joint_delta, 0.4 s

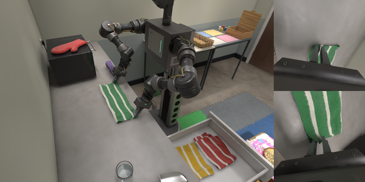R joints 100 -5 -129 125 -72 -39 132, 456 -85 941, 53 0 -85, 85 0 53, 19. L joints 93 57 -123 133 -51 -49 63, 455 338 941, 53 0 -85, 85 0 53, 9. Torso joints 808. Camera 772 1011 1739, -34 -70 -63, -90 43 0

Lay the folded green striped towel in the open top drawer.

R501503499506499497503505 L500507502500503502491515
